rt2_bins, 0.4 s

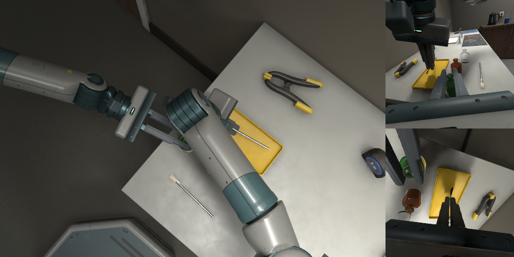R 695 9 54, 29 -30 -91, 96 16 25, 5. L 599 74 69, 25 -93 -26, -97 -26 0, 19. Camera 501 -19 1005, 14 11 -99, 64 -77 0

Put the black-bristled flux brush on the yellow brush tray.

0 127 128 112 128 128 128 255 128 128 128 128 128 128 254
